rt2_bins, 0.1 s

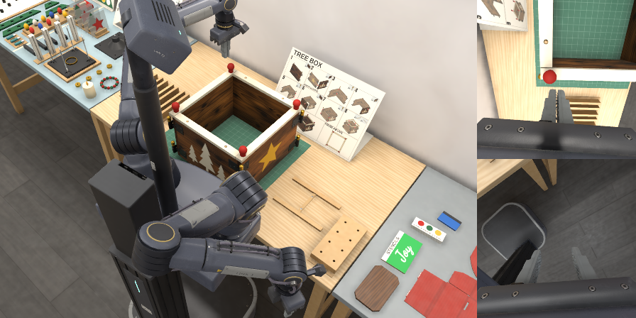R -73 -424 166, 0 0 -100, -53 -85 0, 49. L 580 217 319, 0 0 -100, -98 18 0, 2. Base. Camera -523 -569 1313, 54 35 -77, 56 -83 1

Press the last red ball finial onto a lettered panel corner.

0 128 128 128 128 128 128 142 120 139 134 128 128 128 169 128 128 128
